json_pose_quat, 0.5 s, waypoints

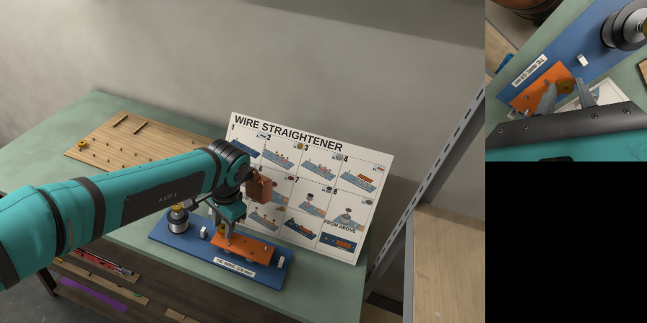R 483 -339 64, -1 0 -100, 74 67 0, 37. Camera -41 -347 763, 74 -4 -67, 1 -100 7
{"arm": {"position": [0.483, -0.339, 0.064], "rotation": [0.003, -0.406, -0.914, 0.001], "gripper": 0.037}}

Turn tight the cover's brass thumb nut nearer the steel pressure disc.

{"arm": {"position": [0.483, -0.340, 0.064], "rotation": [0.002, -0.184, -0.983, 0.000], "gripper": 0.020}}
